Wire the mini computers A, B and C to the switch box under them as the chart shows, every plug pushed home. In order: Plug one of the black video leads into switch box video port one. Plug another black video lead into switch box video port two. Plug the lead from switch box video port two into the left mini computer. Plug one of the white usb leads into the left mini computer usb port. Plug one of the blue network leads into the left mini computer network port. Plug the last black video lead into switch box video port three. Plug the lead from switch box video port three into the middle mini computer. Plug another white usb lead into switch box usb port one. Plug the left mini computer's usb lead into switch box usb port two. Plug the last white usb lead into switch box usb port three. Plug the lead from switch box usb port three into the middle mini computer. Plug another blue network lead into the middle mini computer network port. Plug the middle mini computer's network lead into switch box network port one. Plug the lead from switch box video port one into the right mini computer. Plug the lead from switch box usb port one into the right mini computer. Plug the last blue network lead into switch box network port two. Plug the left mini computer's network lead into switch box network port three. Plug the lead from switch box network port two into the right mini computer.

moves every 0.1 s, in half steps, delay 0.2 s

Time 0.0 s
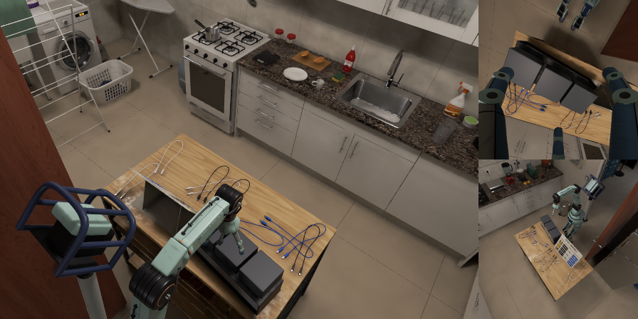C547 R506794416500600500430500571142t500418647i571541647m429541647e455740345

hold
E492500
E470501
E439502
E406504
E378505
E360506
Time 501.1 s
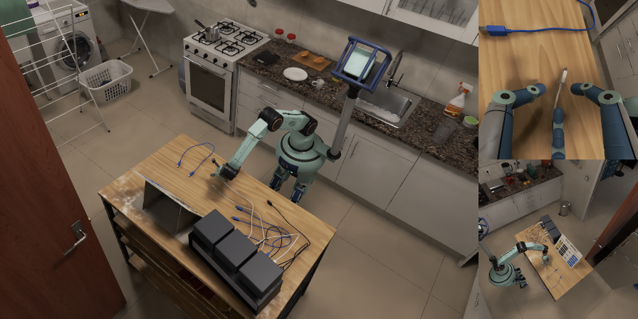C547 R499888579482576562596500527046t500469646i527515647m473516647e560782581

hold
hold
R502500499
hold
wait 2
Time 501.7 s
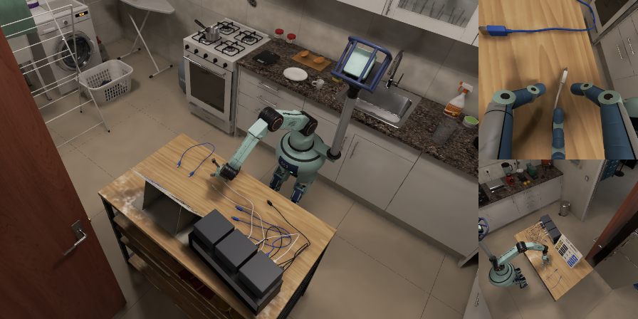C547 R499888579482576562596501527046t500469646i527515647m473516647e560782581

R496508530501508502500t500504500i496497500m504497500
R494516558504516502500
R493522556503516500500t500504500i496498500m504497500
R494524539500510500500t500504500i496498500m504498500
R499528520500506500500t500502500i496498499m504498499
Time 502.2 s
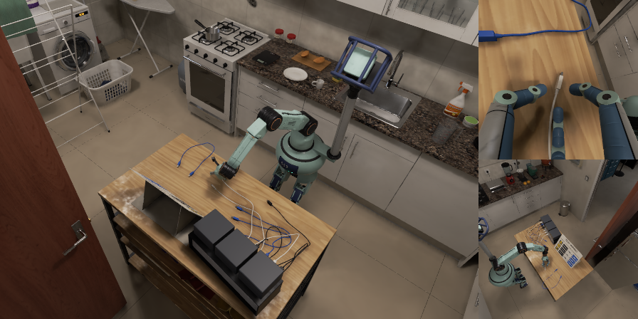C547 R499890585485575564598501522040t500472646i524513647m476514647e558783583

R501528507t500510496i487493494m513493494
R498518501t500503499i495498498m504498498
R498508501t500508497i490495496m506495497
Rt500496503i506503504m490503505
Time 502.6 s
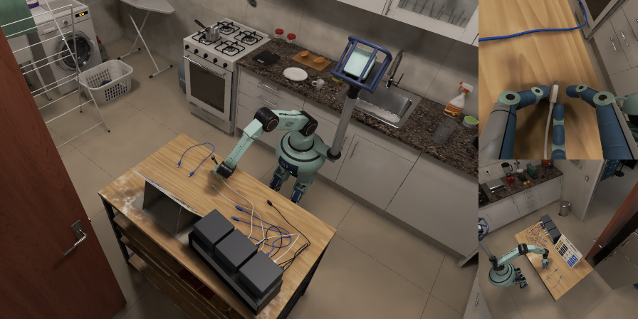C547 R498895590489575565599501516024t500477645i517510645m486510644e555786584

Rm488504505
Rt500495502m485505506
Rm485505505
Rt500503500i497499500m490503505
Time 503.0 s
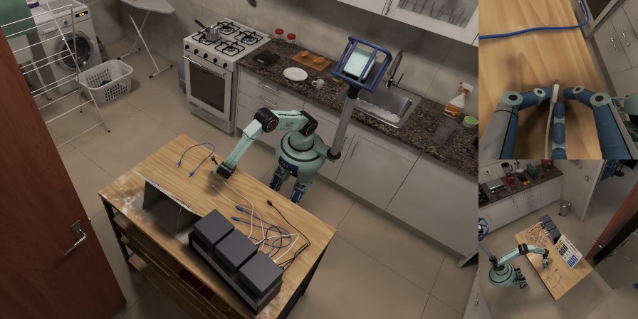C547 R498896591489575565599501516021t500478646i517510646m488509644e555786584

R500508500t500505500i495497499m497500503
R500510500t500505500i495497500m498499503
R498512501t500505500i495497500m499498502
R500514503t500505500i496497500m499498502
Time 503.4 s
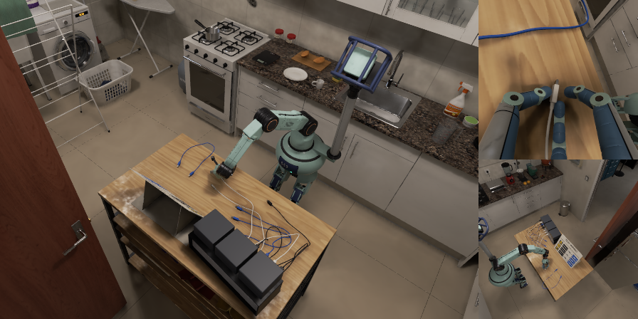C547 R498896590489575565599501516020t500479647i517510647m489509644e555786584

R498514504t500503500i495497500m494500503
R498514504t500499500i495497500
Ri495497500m491500503
Rt500503499i497498498m495498502
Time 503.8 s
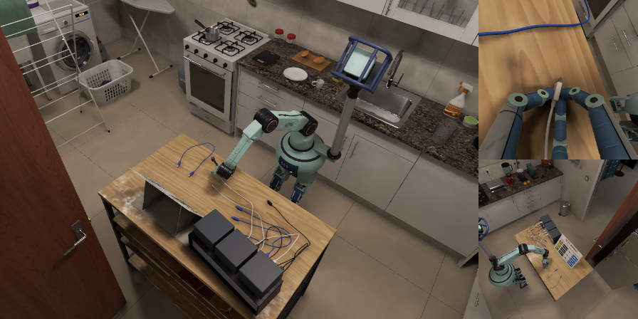C547 R498897590489576565599501516009t500484647i511506647m495508644e555787584

Rt500513495i486492491m506492496
Rt500521489i477487481m515486487
Rt500525485i472484476m520483482
R501512504i473485477m519484483
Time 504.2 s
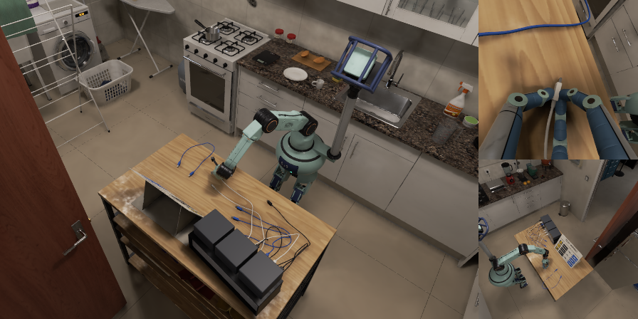C547 R498897590489576565599501516005t500485646i508504646m497507643e555787584

Ri473485478m518485484
hold
R501506504i473485477
R501498504
R501478504
R501458502i474485478
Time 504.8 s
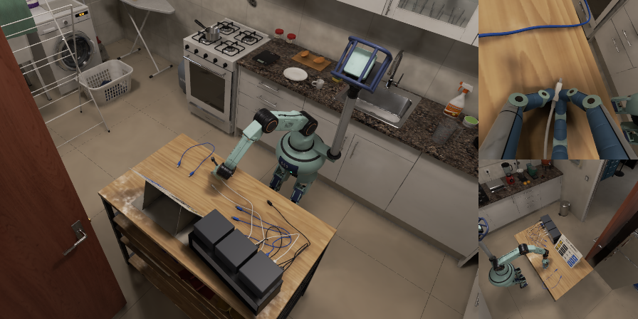C547 R498897590488575565599502516003t500486646i508504646m498506642e555787584

R503462500t500517491i480489485m511489491
Ri480489486
hold
Rt500517491
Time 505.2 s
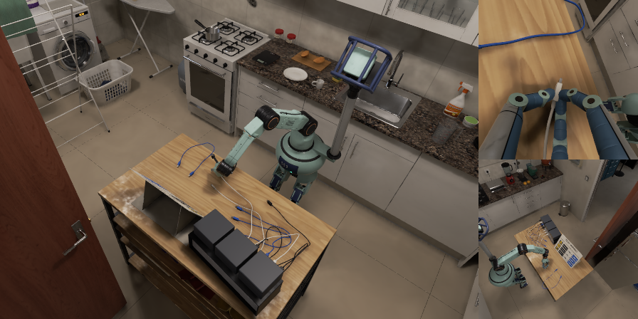C547 R498891591488575565599501516003t500486646i508504646m498506642e557783586

R500498500
R504484505
R513462510500500503500
R525436513498498504500
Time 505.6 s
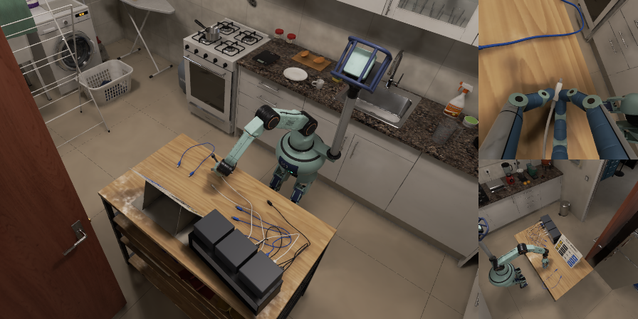C547 R498890591489575565599501516004t500486646i508504646m498506642e557782586

R536416511495496504500
R546408505488492505500t500519490i478488484m513488489
R551408495484486506500t500521488i476486480m516486486
R552418484481480508500t500523487i473485478m518485484
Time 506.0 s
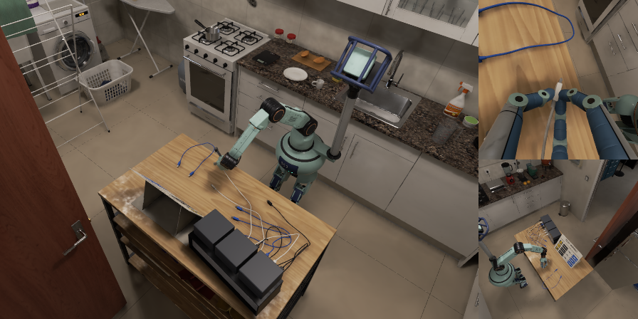C547 R503878593485576563598504518004t500486646i507504646m497506642e564771590

R551430477477478510500t500523486i473485477m519485483
R547444472475476508500
R542454469475476508500
R539460466475476508500
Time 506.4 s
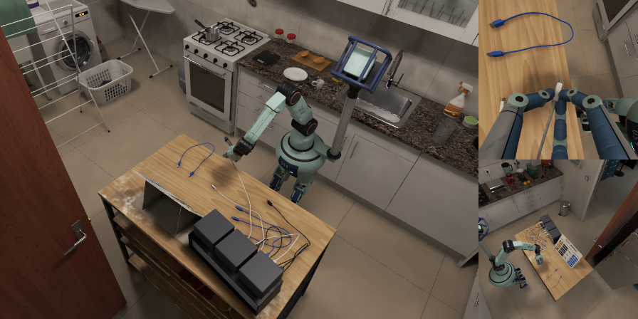C547 R514860590472583548594514530003t500486646i507504646m498506642e583751601

R538466462475474508500
R536472462474474507500
R536476459472474508500
R536480459474474507500
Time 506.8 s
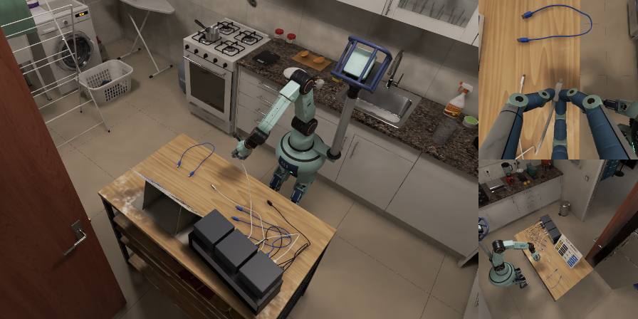C547 R522852582459588526586527544003t500486646i507504646m498506642e598742611

R534482457474474507500
R532484454474474507500
R532486451474472507500
R531488447474472507500
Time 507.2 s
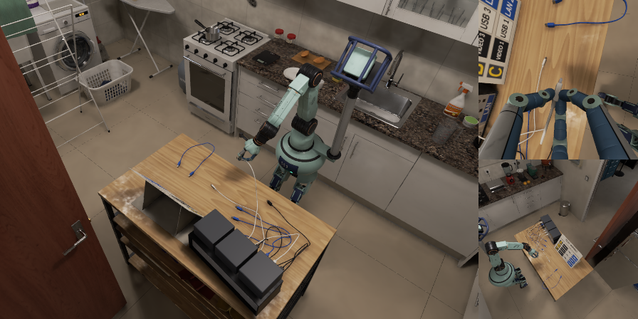C547 R529847572452588500574541553003t500486646i507504646m498506642e609738620

R531492444474472504500
R531496441474472504500
R532498439474472504500
R530500437474474504500
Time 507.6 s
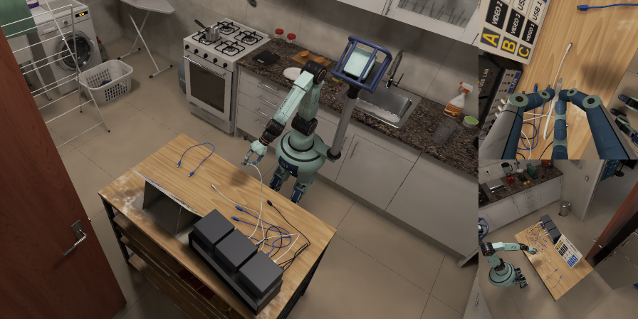C547 R535845562450584477562553557003t500486646i507504646m498506642e614737625

R529504433473472502500
R530506427473472502500
R528508426473472499500
R526512423473472499500
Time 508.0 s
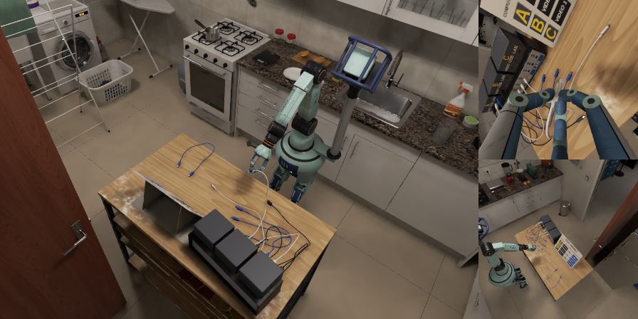C547 R543844545456574449547567557003t500486646i507504646m498506642e613737624

R524514421473474499500
R522516415470474499500
R519518415470474499500
R517522412470476499500
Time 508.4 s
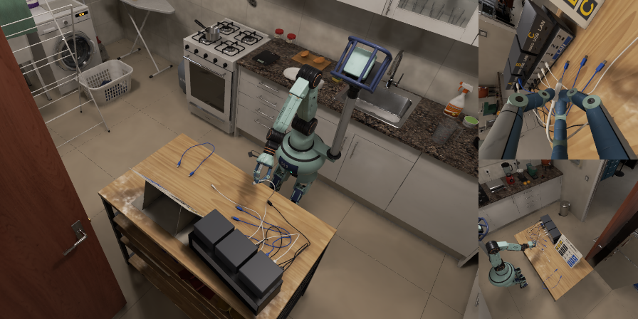C547 R549845528469562428537578551003t500486646i507504646m498506642e606740616

R513524407470476499500
R507528404469476500500
R504532404466478500500
R497534405466482500500
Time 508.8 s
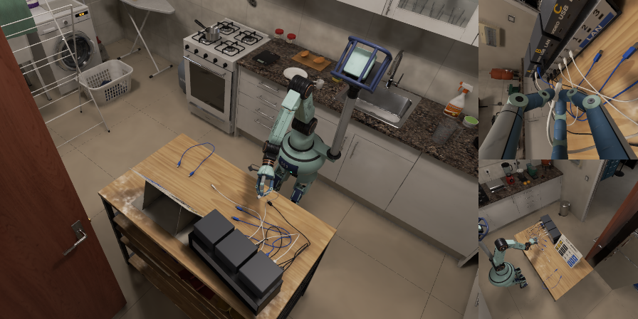C547 R554849508484545412529587539003t500486646i507504646m498506642e593747600

R492536404469484503500
R483538404470486505500
R476540405471488506500
R468540414474492507500
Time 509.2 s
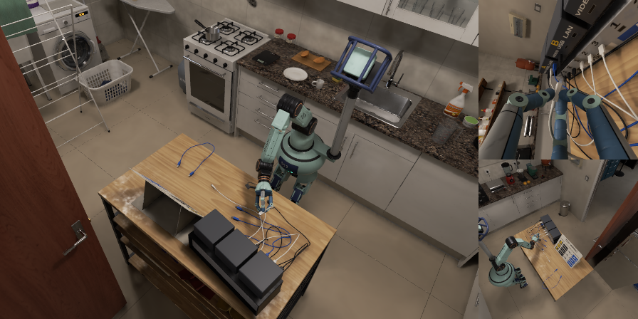C547 R554854487497523403523595521003t500486646i507504646m498506642e581764582

R463538426480496507500
R464532446487500506500
R467524462491502505500
R478516477495502504500
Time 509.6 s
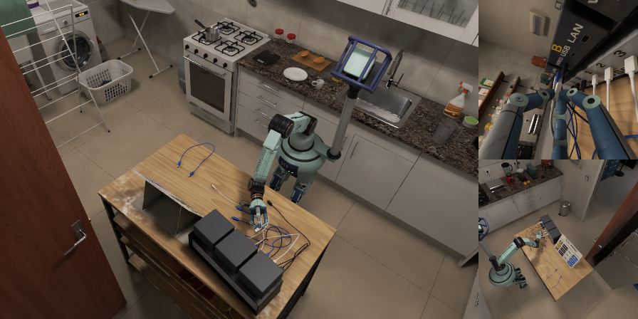C547 R548862468503505400518598505003t500486646i507504646m498506642e572784568

hold
Rt500520489i477487482m514487488
Rt500516491i480489486m510489491
hold
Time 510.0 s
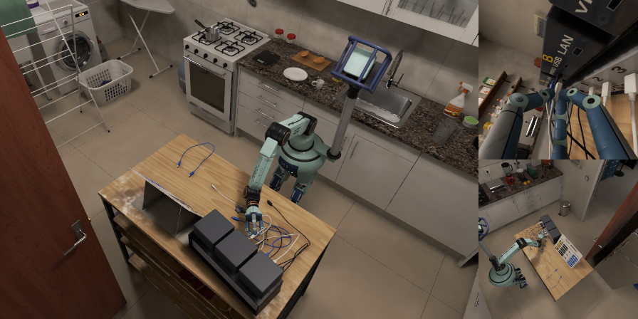C547 R544865462503500400515599501003t500486646i507504646m498506642e570792565

R495502494
R487502488500498497500t500517491
R484502485500496497500
R486502483502496499500
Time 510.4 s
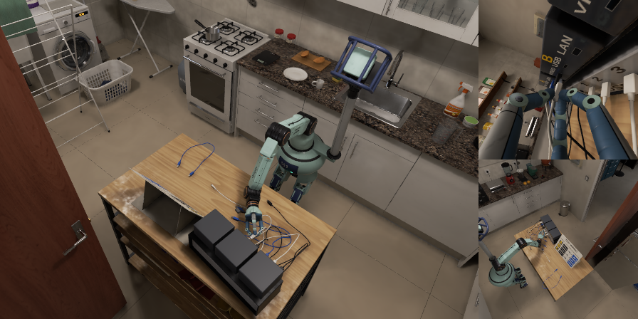C547 R543865462503501400515599501004t500486646i507504646m498506642e570793565

R487504485
R490502488
R489500491
R492500494
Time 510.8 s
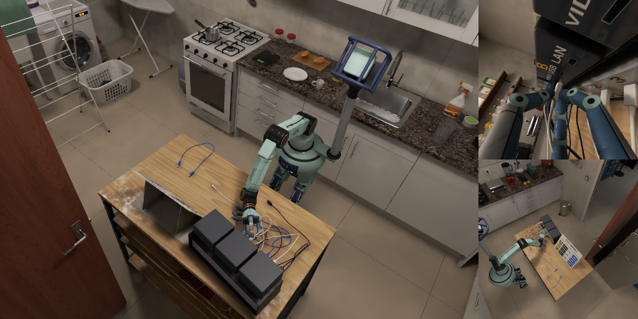C547 R540866458505501400516599502004t500486646i507504646m498506642e568796564

R495500494
R495500494
Rt500519490i479488484m513488489
Rt500521488i476486481m516486487
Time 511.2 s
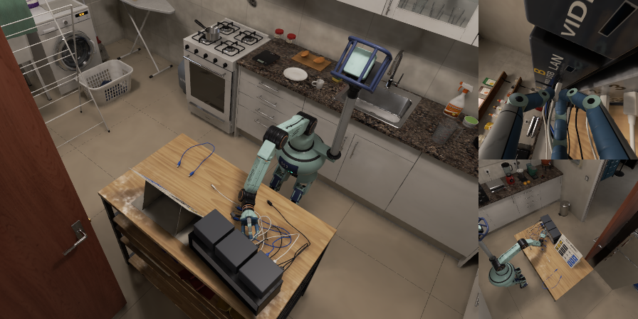C547 R539866457505501400516599502004t500486646i507504646m498506642e568797564

Rt500523486i474485478m518485484
Ri473484477
hold
R500500500
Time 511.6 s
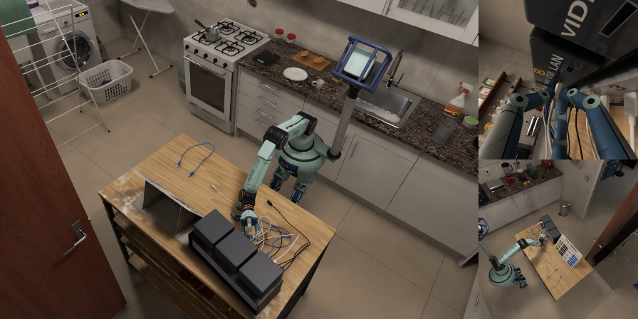C547 R538865457505501400516599502003t500486646i507504646m498506642e568798564

R504500505
R505500503499496498500t500522487i474485478
R504500502499492498500t500517491i480489485m511489491
R500500500500492500500t500516491i481489486
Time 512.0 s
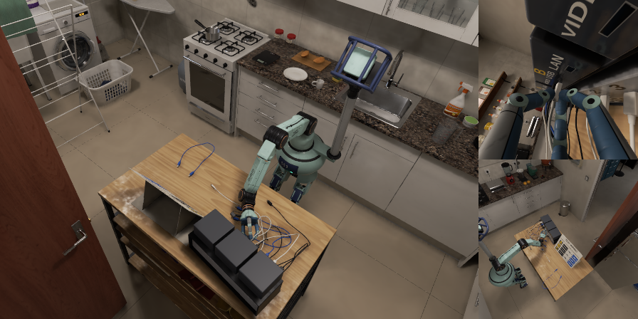C547 R539865457505501400516599502003t500487646i507504646m498506642e568797564

R499500498
R496500495
R495500494
R493498495
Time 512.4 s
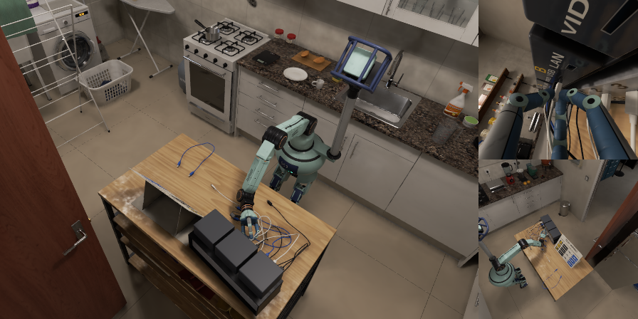C547 R539865457510501400517599502003t500486646i507504646m498506642e567798564

R493500495
Rt500518490i479488484m513488489
R496500495t500521488i476486481m516486487
Rt500523486i474485478m518485484
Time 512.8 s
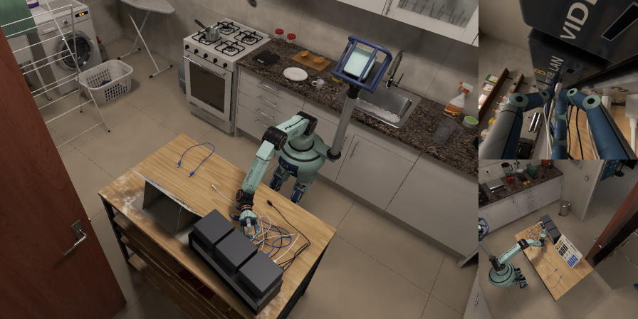C547 R538865456510500400517599502003t500486646i507504646m498506642e567799564

Ri473484477
hold
R495500494
R491500492
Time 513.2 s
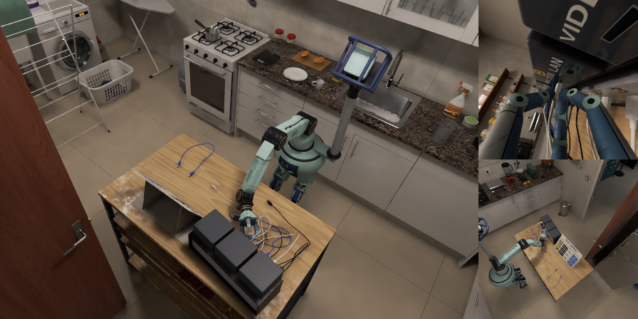C547 R538865456510500400517599502003t500486646i507504645m498506642e566799564

R489500491
R490502488
R488502486
R487500485
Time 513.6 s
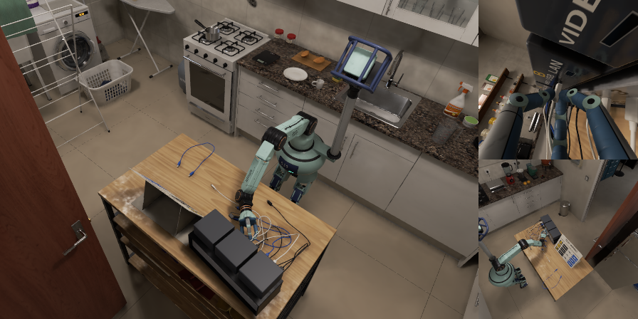C547 R538865456510500401516599502003t500487646i507505645m498506642e566800564

hold
hold
hold
R493500492t500515492i482489487m513489490
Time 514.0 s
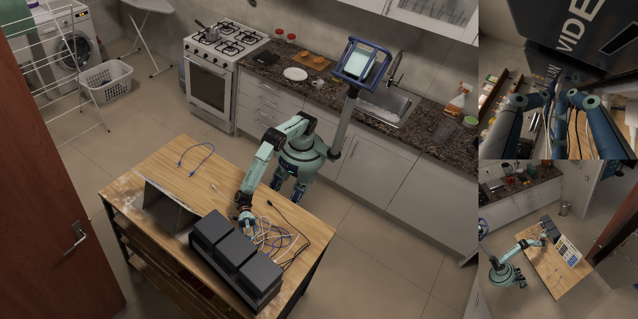C547 R537865455510500401516599502003t500487645i507504645m498506642e566801564

R496500495t500504498i495497497m503497498
R496500498t500498500i501501500m499501500
R497500500t500497500i503502500m497501500
R498500501t500494500i507504500m493503501
R503500503t500482500i516509500m482507503
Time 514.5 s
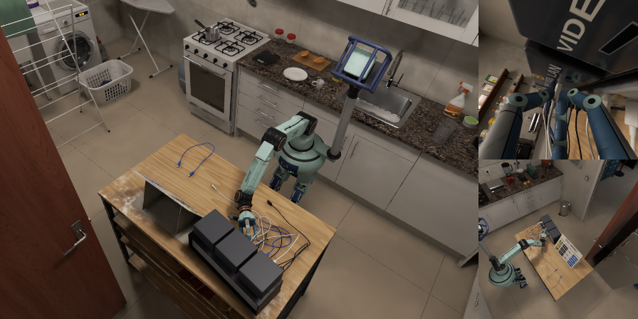C547 R537865455510500400516599502006t500485646i508506646m497508642e566801564

R504500507t500485501i516508501m480507504
R505498512t500492501
R502496524m492502501
R502494536500500503500t500501500
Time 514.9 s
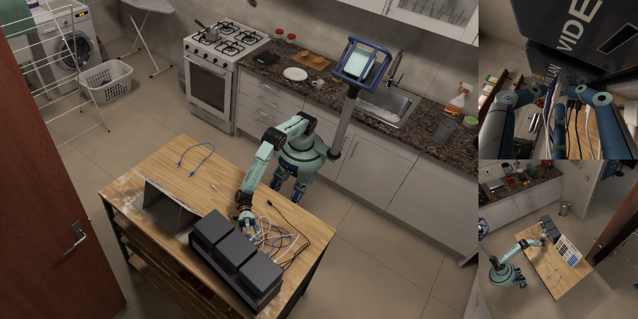C547 R537865456510501400517599502036t500470646i521513646m482513645e566800564

R499494538503498510500i501501500
R499496535508496519500
R497494534512494526500
R499492535515494529500
